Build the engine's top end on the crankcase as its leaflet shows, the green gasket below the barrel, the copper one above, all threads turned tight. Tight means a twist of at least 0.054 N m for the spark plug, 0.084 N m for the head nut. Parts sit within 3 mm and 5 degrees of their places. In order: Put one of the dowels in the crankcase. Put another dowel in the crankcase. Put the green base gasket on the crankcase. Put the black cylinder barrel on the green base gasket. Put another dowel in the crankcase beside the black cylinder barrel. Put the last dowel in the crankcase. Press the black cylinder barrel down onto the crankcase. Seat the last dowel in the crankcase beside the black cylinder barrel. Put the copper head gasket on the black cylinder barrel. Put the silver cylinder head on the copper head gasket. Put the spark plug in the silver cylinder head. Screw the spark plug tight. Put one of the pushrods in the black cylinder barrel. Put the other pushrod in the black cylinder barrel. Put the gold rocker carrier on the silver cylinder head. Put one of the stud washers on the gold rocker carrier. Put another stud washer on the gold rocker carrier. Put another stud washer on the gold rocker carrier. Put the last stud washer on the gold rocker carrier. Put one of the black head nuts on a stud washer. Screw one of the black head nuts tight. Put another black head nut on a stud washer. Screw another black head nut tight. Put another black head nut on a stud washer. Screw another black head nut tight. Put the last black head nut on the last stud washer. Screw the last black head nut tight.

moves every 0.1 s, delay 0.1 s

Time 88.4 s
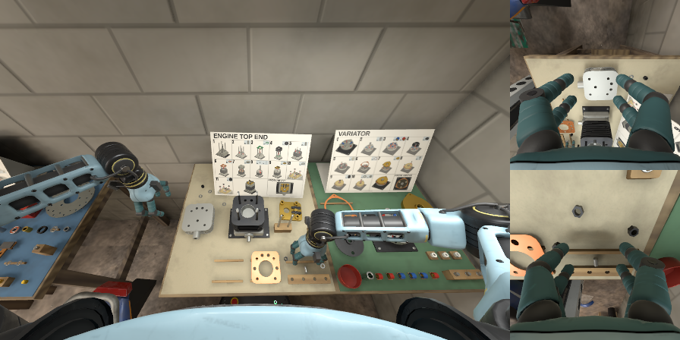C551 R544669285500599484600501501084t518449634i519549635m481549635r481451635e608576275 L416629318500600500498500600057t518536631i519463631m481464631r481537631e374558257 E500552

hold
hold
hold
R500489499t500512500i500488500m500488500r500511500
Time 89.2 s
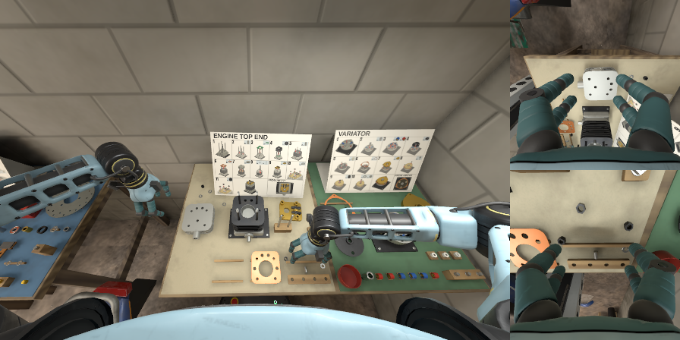C551 R544661285499599486600501502091t518447631i519554631m481554631r481446632e610573274 L416629318500600500498500600057t518536631i519463631m481464631r481537631e374558257 E500552

R501518485514497500500t500511495i500489496m500489496r500511497
R500542486512497500500t500514486i500488488m500488488r500512489
R500548491t500516482i500483482m500483482r500515484e489521502
R500543496t500513485i500485484m500485484r500515483e489517505
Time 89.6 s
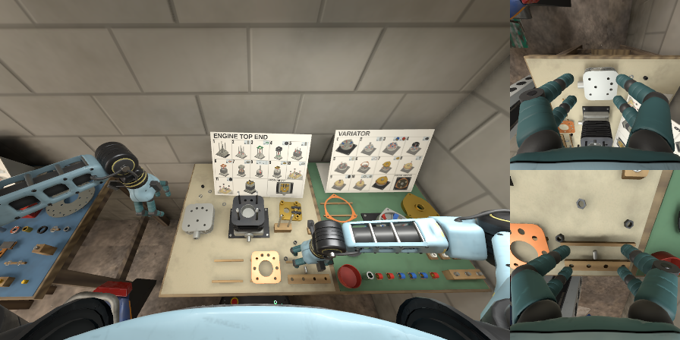C551 R544665282501600498600500504062t518463623i519540626m481540626r481459626e611574272 L416629319500600500498500600057t518536631i519463631m481464631r481537631e374558257 E500552

R501533498t500509490i500488488m500488488r500512487
R501520499t500509495i500491492m500491492r500509491
Rt500509497i500492495m500492495r500509495
R500503499501500501500t500503498i500492497m500492497r500509497
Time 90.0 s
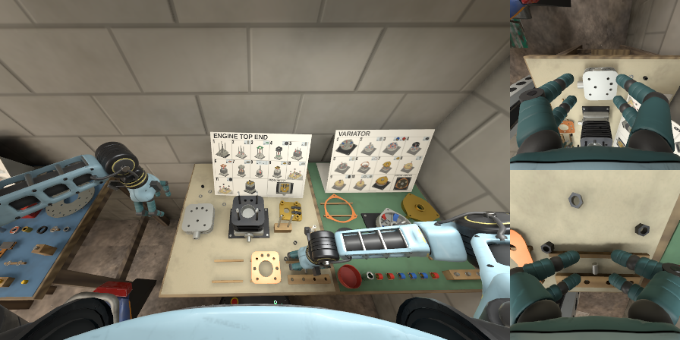C551 R544676281501600499600499505033t518476610i519525611m481525611r481474611e608580273 L416629318500600500498500600057t518536631i519463631m481464631r481537631e374558257 E500552

Rt500504500i500498499m500498499r500503499
Rt500501500i500498500m500498500r500503499
Rt500503499i500498498m500498498r500502498
Rt500502500i500497500m500497500r500503500
Rt500502499i500497499m500497499r500503499
Rt500503499i500496498m500496498r500505498
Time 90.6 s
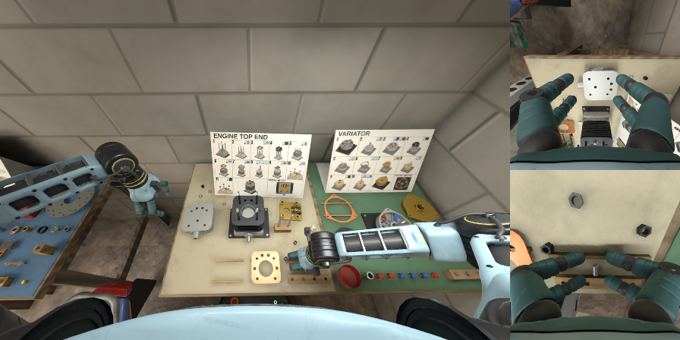C551 R544676281500600500600500505021t518482609i519519608m481519608r481481609e608580273 L416629319500600500498500600057t518536631i519463631m481464631r481537631e374558257 E500552

Rt500500501i500499501m500499501r500501501
Rt500499501i500500501m500500501r500500501
hold
R501503499
R501509498
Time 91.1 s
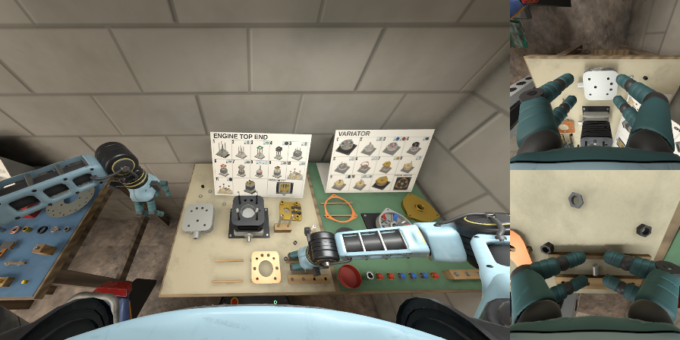C551 R544676281500600500600500505020t518482609i519518609m481518609r481483609e608580273 L416629319500600500498500600057t518536631i519463631m481464631r481537631e374558257 E500552

R501514498
R500517498
R500514499
R500509499
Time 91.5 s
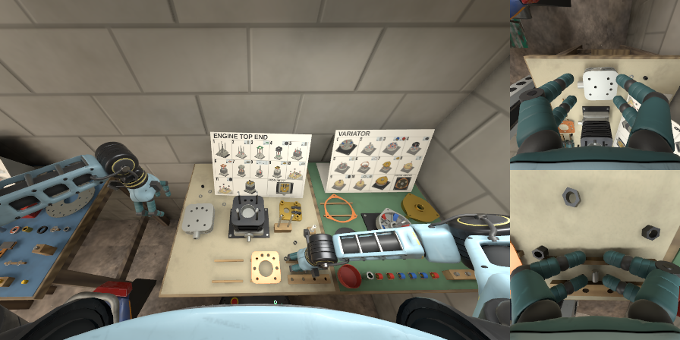C551 R544681281500600500600500505020t518482609i519518609m481518609r481482609e607582273 L416629319500600500498500600057t518536631i519463631m481464631r481537631e374558257 E500552

hold
Rt500505500i500495500m500495500r500505500
hold
hold
Rt500505500i500496500m500496500r500505500
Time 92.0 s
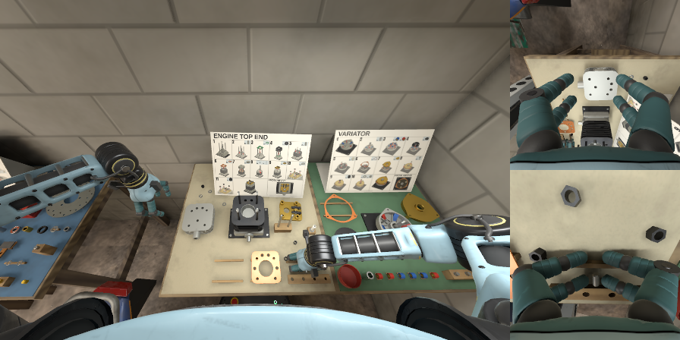C551 R544682281500600500600500505014t518485609i519515609m481515609r481485609e606583273 L416629319500600500498500600057t518536631i519463631m481464631r481537631e374558257 E500552

Rt500505501i500496501m500496501r500504501
Ri500496501m500496501r500504501
Rt500504501i500496501m500498501
Rt500505500i500495500m500501500r500499500
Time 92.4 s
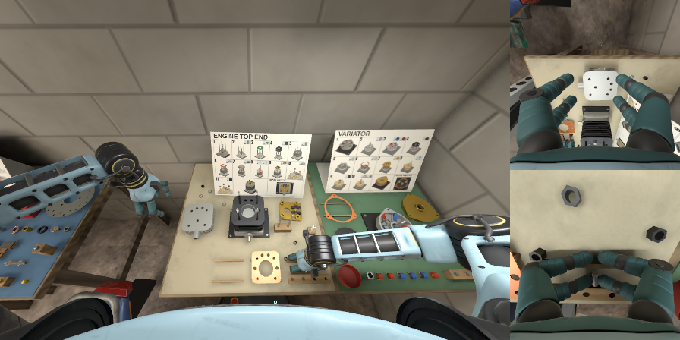C551 R544682281500600500600500505004t518490609i519511609m481511609r481489609e606583273 L416629319500600500498500600057t518536631i519463631m481464631r481537631e374558257 E500552

Rt500505500i500495500
Rt500500499i500499499m500498499r500502499
Rt500500499i500498498m500496498r500504498
Rt500500498i500497497m500495497r500505497
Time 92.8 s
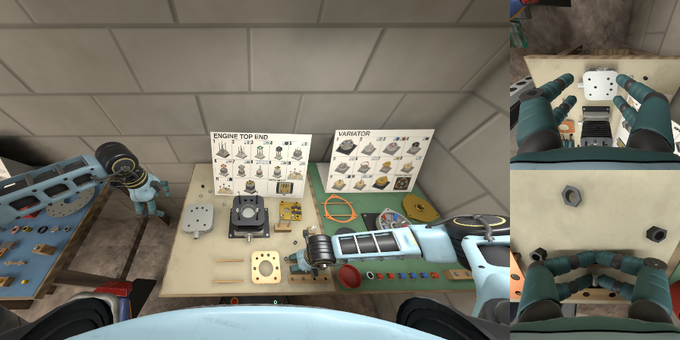C551 R544682281500600500600500505000t518494609i519507609m481512609r481489609e606583273 L416629319500600500498500600057t518536631i519463631m481464631r481537631e374558257 E500552

Rt500502499m500495498r500505498
hold
hold
R501496499
R501492499
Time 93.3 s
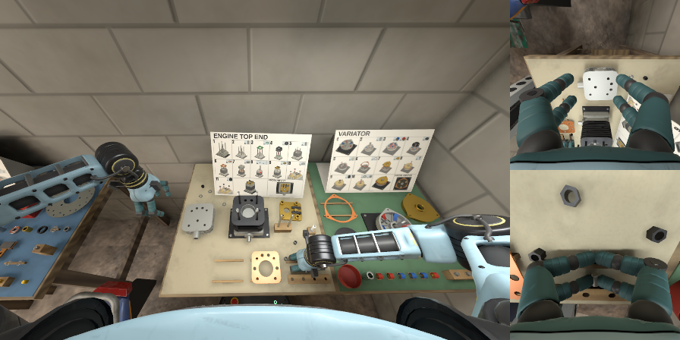C551 R544682281500600500600500505000t518494608i519507608m481510608r481490608e606583273 L416629319500600500498500600057t518536631i519463631m481464631r481537631e374558257 E500552

R501487500t500501499
R501483500500501500500
R501478499500504500500
R501475499500509500500
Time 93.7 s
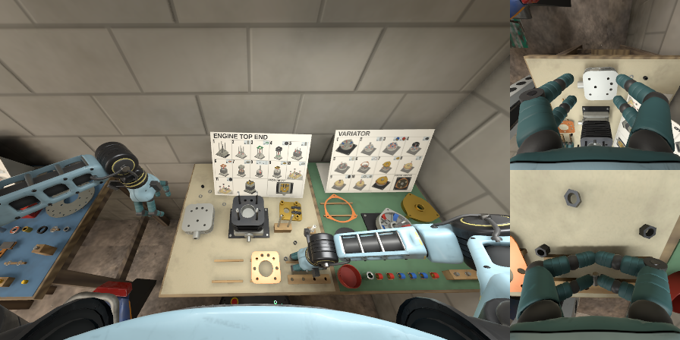C551 R544678281500600500600500505000t518494608i519507608m481510609r481490609e607581272 L416629318500600500498500600057t518536631i519463631m481464631r481537631e374558257 E500552

R503480500500518500500
R504488500500528500500
R506495501499535500500t501500500i500499500m500498499r500503499
R506497500499538500500t501500500e505499493
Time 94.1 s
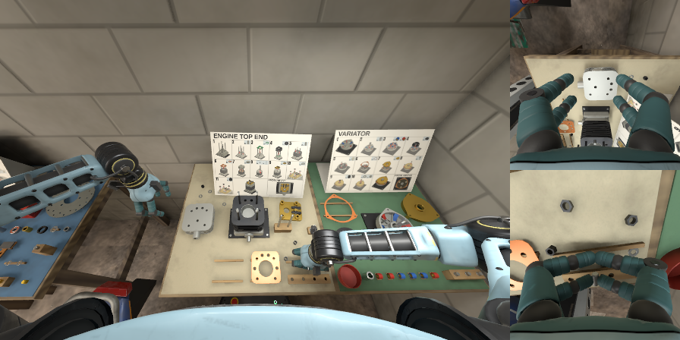C551 R545672281500600500598500482000t518494608i519507608m481510609r481490609e610579270 L416629319500600500498500600057t518536631i519463631m481464631r481537631e374558257 E500552

R506498500500539500500t500501500r500503498
R506498501500540500500t500501500i500499499
R506498501500540500500m500497498
R506498500500540500500
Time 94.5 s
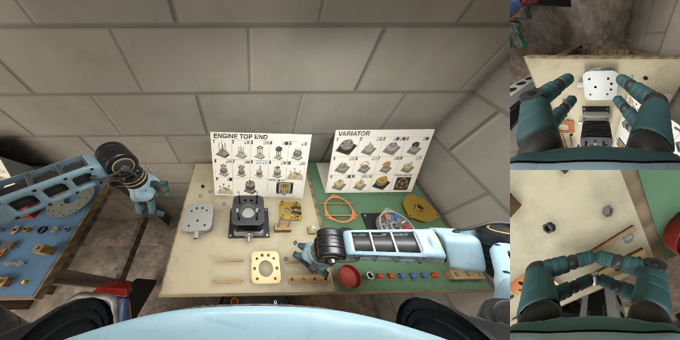C551 R547671282499600500581500441000t519494609i519507608m481511609r481490609e612578267 L416629319500600500498500600057t518536631i519463631m481464631r481537631e374558257 E500552

R506497500500540499500
R507498500500540499500
R506498501500540500500
R506498501500539500500
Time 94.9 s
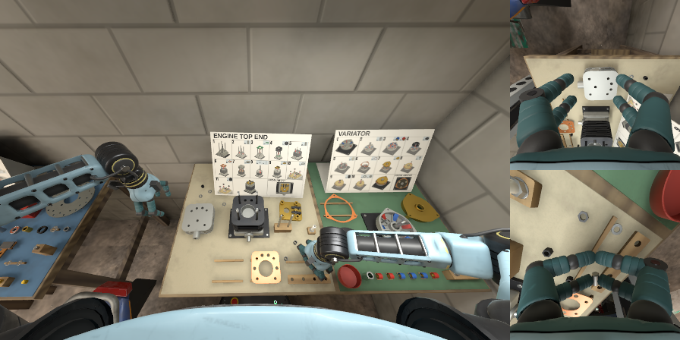C551 R549670282500600500546500411000t519494609i519507608m481511609r481490609e613579264 L416629319500600500498500600057t518536631i519463631m481464631r481537631e374558257 E500552

R505501500500536500500e503499495
R505505500500532500500
R503513500500522500500
R502518500
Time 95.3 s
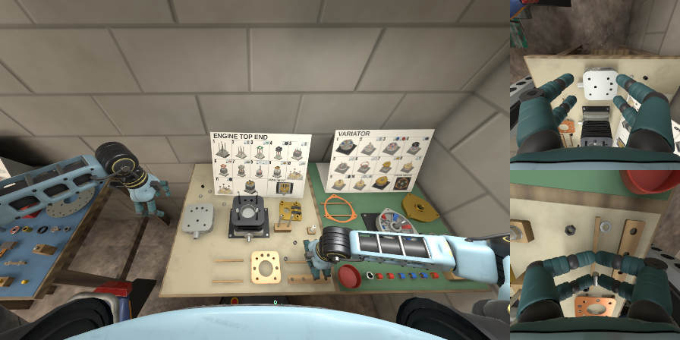C551 R551671283500600500508500400000t519494609i519507608m481511609r481490609e614579262 L416629319500600500498500600057t518536631i519463631m481464631r481537631e374558257 E500552

R501516499
hold
hold
hold
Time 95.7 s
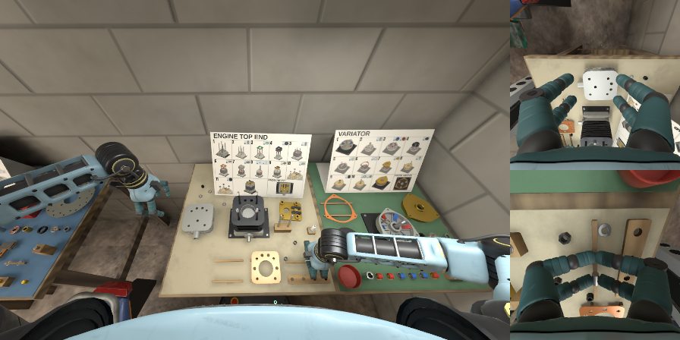C551 R551676283500600499501499400000t519494609i519507608m481511609r481490609e613581262 L416629319500600500498500600057t518536631i519463631m481464631r481537631e374558257 E500552

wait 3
R501502499
R501504499
R501506499
R500506499
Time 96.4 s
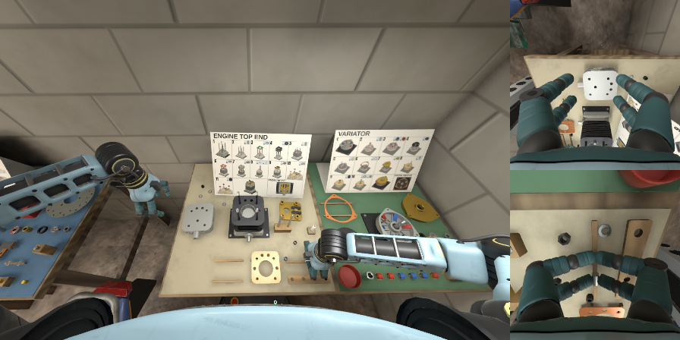C551 R551677283500600500501500400000t519494609i519507608m481511609r481490609e613582262 L416629319500600500498500600057t518536631i519463631m481464631r481537631e374558257 E500552

R500507499
R500506499
R500504499
hold
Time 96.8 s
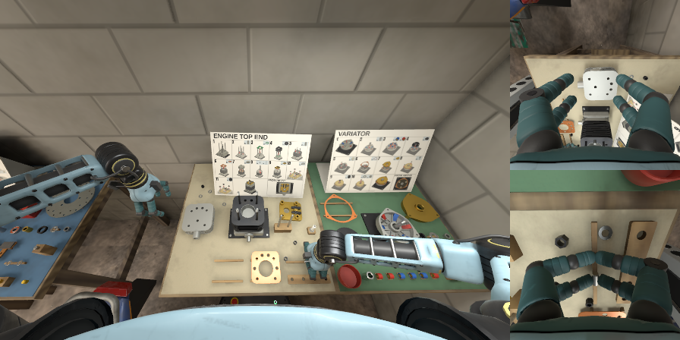C551 R551679283500600499501499400000t519494609i519507608m481511609r481490609e612583262 L416629319500600500498500600057t518536631i519463631m481464631r481537631e374558257 E500552

hold
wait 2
Rt500498500i500502500m500499499r500500499
Rt500493500i500506500m500503499r500496499
Rt500490501i500509501m500506500r500493500
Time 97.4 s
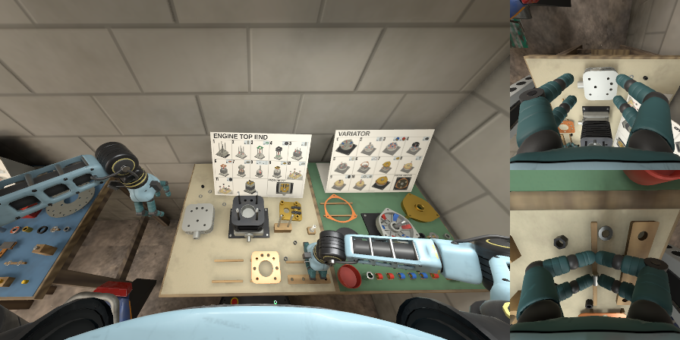C551 R551679282500600500501500400000t519493609i519508608m481511609r481490609e612583262 L416629319500600500498500600057t518536631i519463631m481464631r481537631e374558257 E500552

Ri500508501m500506500
hold
hold
hold
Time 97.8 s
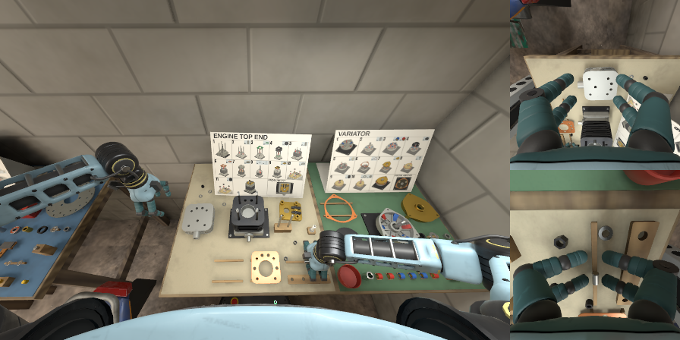C551 R551679283500600500501500400017t519484610i519516609m481517609r481483609e612583262 L416629319500600500498500600057t518536631i519463631m481464631r481537631e374558257 E500552

R501499500
R501492499
R500484499
R499476499500501498500
R499472499500501495500
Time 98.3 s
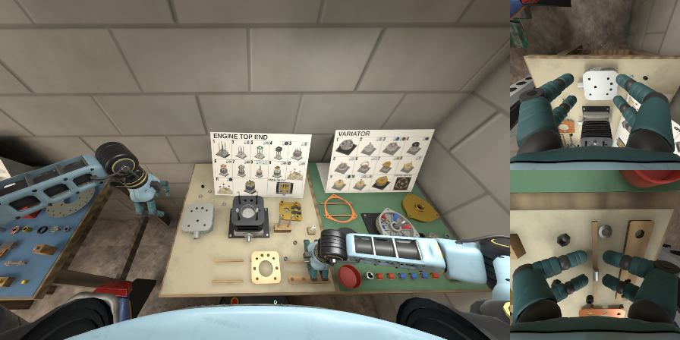C551 R551676283500600500501500400017t519484610i519517609m481517609r481483609e613582262 L416629319500600500498500600057t518536631i519463631m481464631r481537631e374558257 E500552

R497476499500500488500
R495481499500500483500
R494487499500500482500
R495491500500500484500
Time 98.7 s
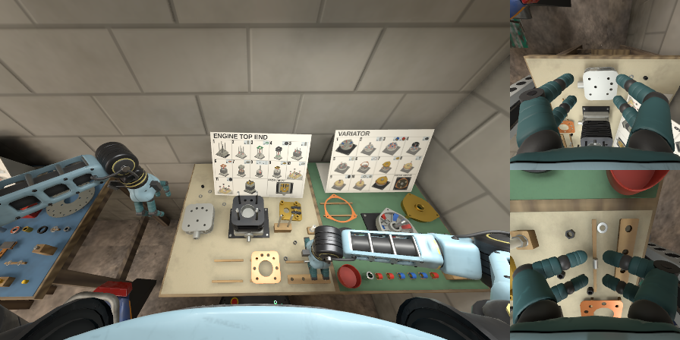C551 R550669283512599500501500400017t519484610i519517609m481517609r481483609e612582264 L416629319500600500498500600057t518536631i519463631m481464631r481537631e374558257 E500552

hold
hold
hold
hold
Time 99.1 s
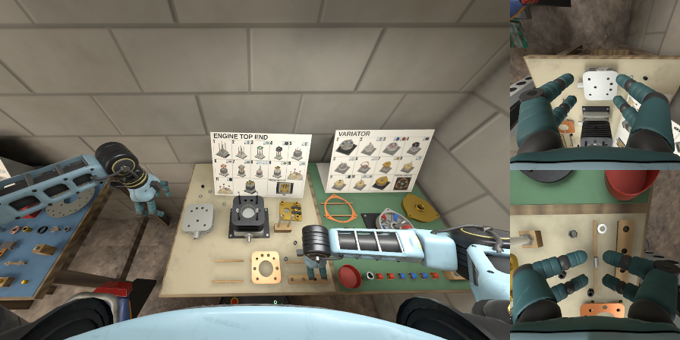C551 R550667283523597500501500400017t519484610i519517609m481517609r481483609e607586268 L416630318500600500498500600057t518536631i519463631m481464631r481537631e374558257 E500552

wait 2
Rt500498502i500502502m500502502r500498502
Rt500488513i500512513m500511513r500488513
Rt500472521i500530522m500530522r500470522
Rt499460519i500542520m500542520r500458520
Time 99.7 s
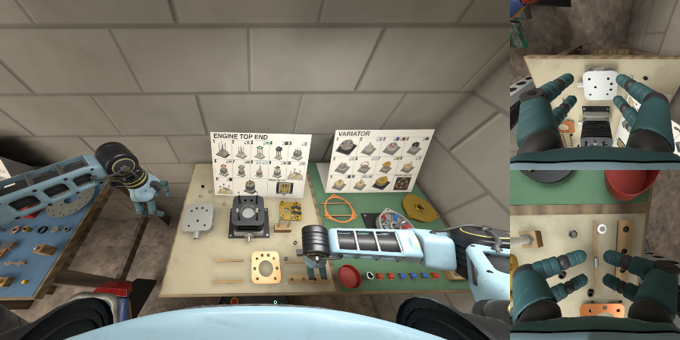C551 R550667283524597500501500400022t519481613i519519612m481519612r481481612e606586269 L416630319500600500498500600057t518536631i519463631m481464631r481537631e374558257 E500552

Rt500462509i500538511m500538511r500462511
Ri500523503m500523503r500477503
Ri500513499m500512499r500487499
hold
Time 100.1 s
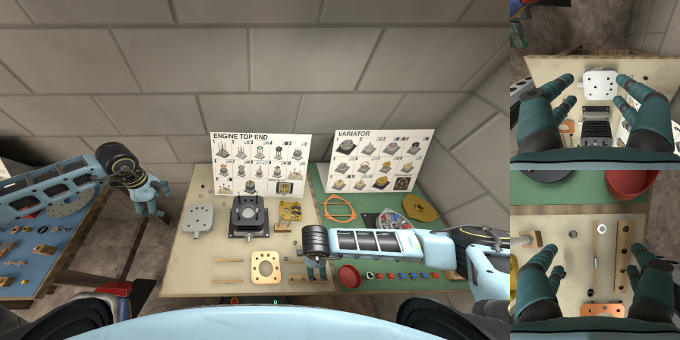C551 R550667283524597500501500400107t518437631i519560632m481561632r481439632e606586269 L416629319500600500498500600057t518536631i519463631m481464631r481537631e374558257 E500552

Rr500497499
R500498499500500497500t501513501i500489500m500489500r500511500e495501507
R498496499501500491500t501513500i500488500
R496492499500500484500t500512500m500489500r500511500
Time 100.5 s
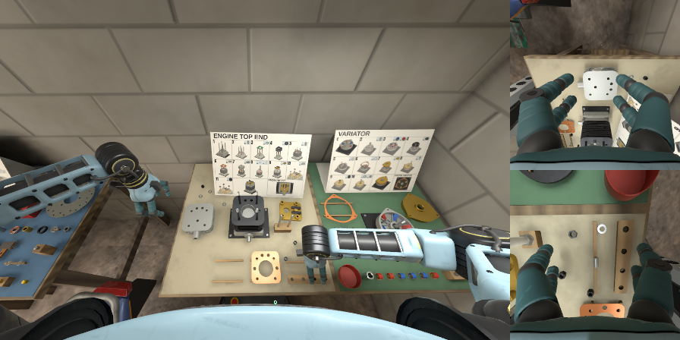C551 R550667283524597500501500400112t518436631i519565632m481564631r481436631e606586269 L416629319500600500498500600057t518536631i519463631m481464631r481537631e374558257 E500552

R493489499500500476500t500510499i500491499m500490499r500510499e460516530
R492486498500500470500t500511499i500490499m500490499r500510499e446513540
R491484499501499466500t500512500i500489500m500490500r500511500e435508545
R491487499501499466500t500513500i500489500m500489500r500512500e431503542
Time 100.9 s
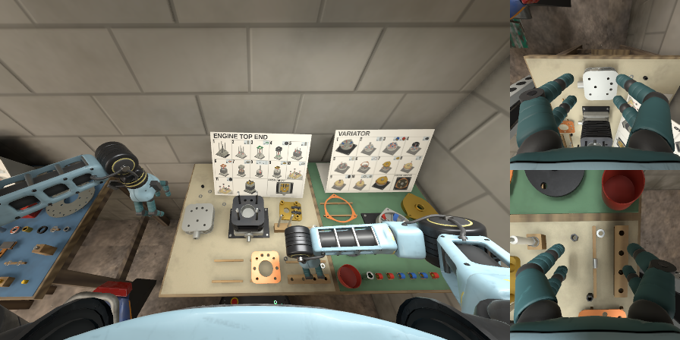C551 R548664282545589500501499400082t519453631i519551631m481549631r481450631e595590278 L416629319500600500498500600057t518536631i519463631m481464631r481537631e374558257 E500552

R492495500501499469500t500513500i500488500m500488500r500512500e433499535
R495505500501500477500t500512500i500488500m500489500r500512500e443496526
R498514500501500486500t500512500i500488500m500488500r500512500e459495517
R500515500t500512500i500488500m500488500r500512500e475496510
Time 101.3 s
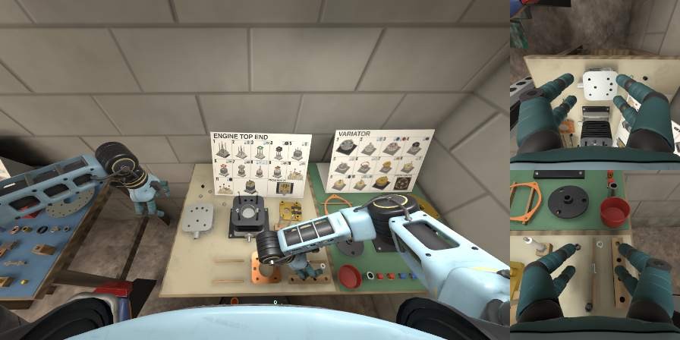C551 R546662282573568501501500400054t519468631i519538631m481537631r481463631e575591289 L416629318500600500498500600057t518536631i519463631m481464631r481537631e374558257 E500552

R501511500t500510500i500488500m500488500r500512500
Rt500505500i500488500m500488500r500512500
Ri500497499m500497499r500503499
Rt500505499i500493498m500493498r500507498
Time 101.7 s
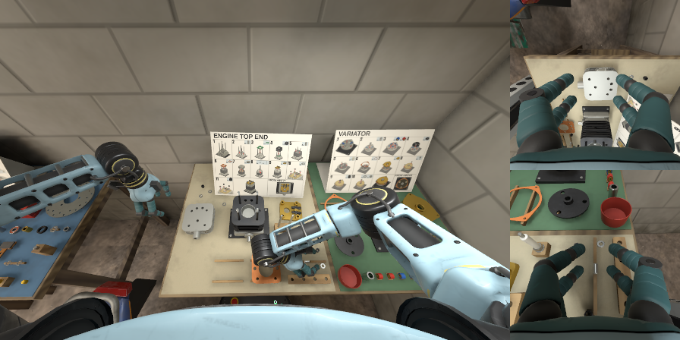C551 R546665282577564501501500400029t519480631i519525631m481524631r481476631e568590292 L416629318500600500498500600057t518536631i519463631m481464631r481537631e374558257 E500552

Rt500501499i500498499m500497499r500502499
Rt500504499i500492499m500492499r500508499
Rt500499501i500498501m500498501r500501501
Rt500501500i500498500m500499500r500502500
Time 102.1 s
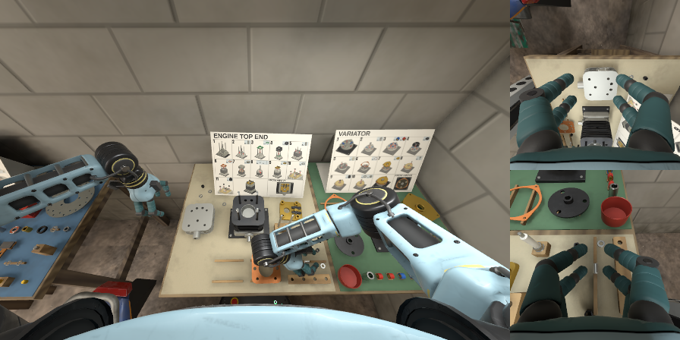C551 R546665283577564501501500400021t519482630i519520630m481519630r481481630e568590292 L416629318500600500498500600057t518536631i519463631m481464631r481537631e374558257 E500552

Rt500498501i500502501m500502501r500498501
Ri500501501
Rr500499501
R501501499
R501506499e495498502
R501512499e490497503
R501516499e489499502
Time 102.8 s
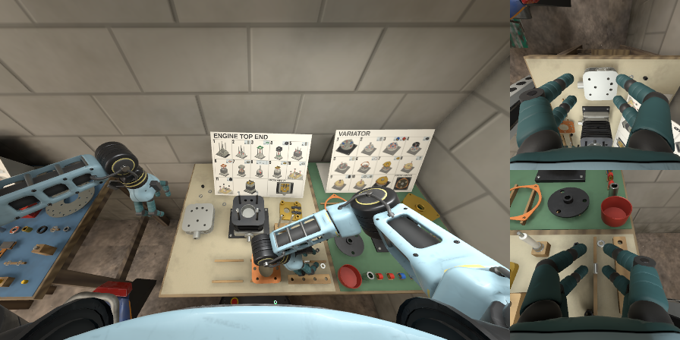C551 R546666283577564501501500400021t519481631i519519631m481519631r481481631e568590292 L416629318500600500498500600057t518536631i519463631m481464631r481537631e374558257 E500552

R502517499
R501512499500500501500
hold
hold
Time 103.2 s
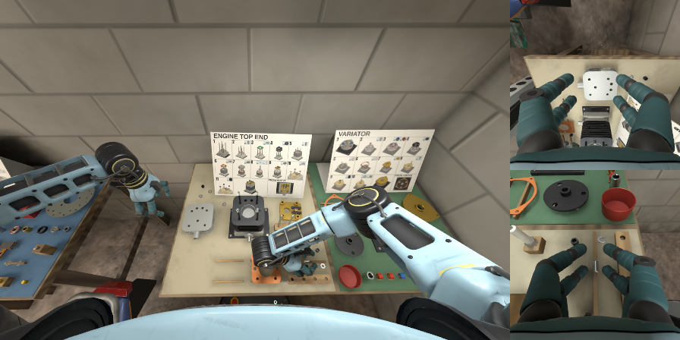C551 R546671282577564501501500400021t519481631i519519631m481519631r481481631e565591292 L416630318500600500498500600057t518536631i519463631m481464631r481537631e374558257 E500552

Rt500505500i500494500m500495500r500506500
R501500499
Rt500505500i500494500m500495500
Rt500505500i500494500m500495500r500506500
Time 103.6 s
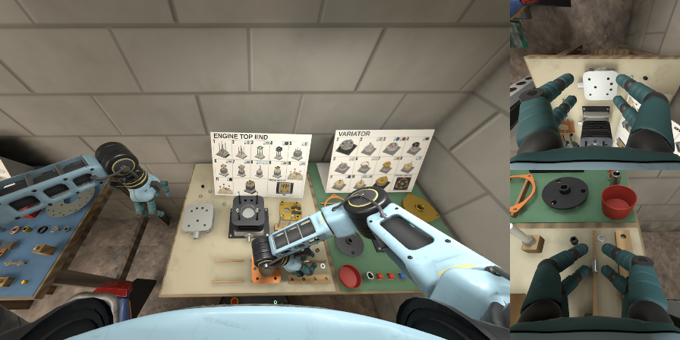C551 R546672282577564501501500400015t519485631i519516632m481516631r481485631e565591292 L416629318500600500498500600057t518536631i519463631m481464631r481537631e374558257 E500552

Rt500505500i500494500m500495500r500506500
Rt500505500i500494500m500495500r500506500
Rt500505500i500494500m500499500r500501500
Rt500505500i500495499m500500499r500500499
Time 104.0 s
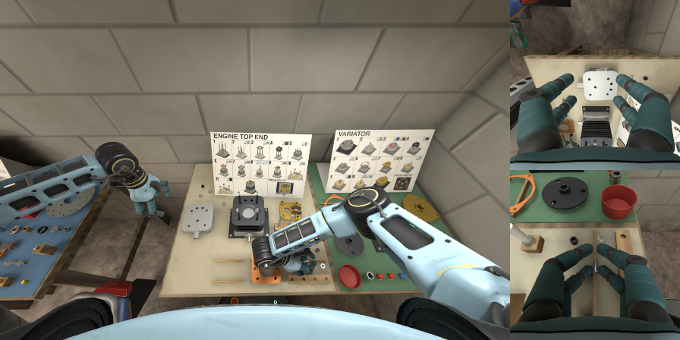C551 R546672282576564501501500400003t519490631i519509632m481512632r481489632e565591292 L416629318500600500498500600057t518536631i519463631m481464631r481537631e374558257 E500552

Rt500501499i500497498m500495498r500506497
Rt500504498i500493496m500490496r500511496
Rt500501498i500495497m500492497r500508497
Ri500496498m500493498
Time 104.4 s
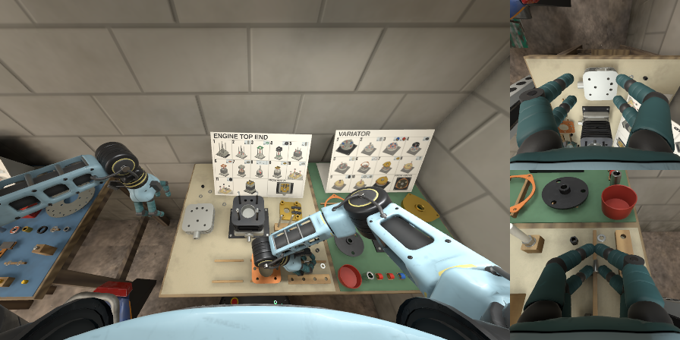C551 R546672282576564501501500400000t519493631i519506631m481512631r481490631e565591292 L416629318500600500498500600057t518536631i519463631m481464631r481537631e374558257 E500552

hold
hold
hold
R501488499
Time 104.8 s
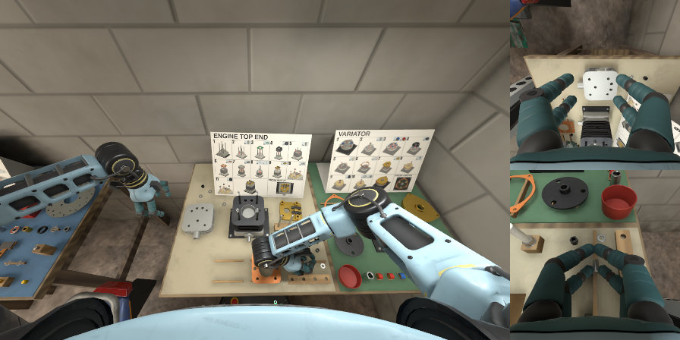C551 R546672282576564501501500400000t519492630i519505630m481512632r481490631e565591292 L416629318500600500498500600057t518536631i519463631m481464631r481537631e374558257 E500552

R500475500500500501500
R498459503500500505500e515473515
R495448507500500511500e522459519
R491437513500501519500e532444520
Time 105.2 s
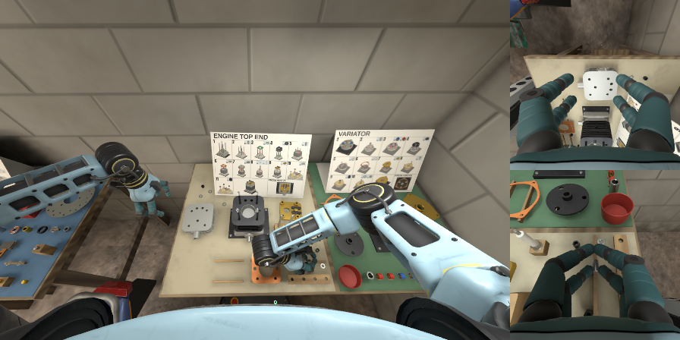C551 R546665283575566501502500400000t519492630i519505630m481512632r481490631e567587294 L416629318500600500498500600057t518536631i519463631m481464631r481537631e374558257 E500552

R486431518499501526500e541434515
R482431522499500532500e551435504
R478436526499500536500e555445491
R473452530499500539500e555465480
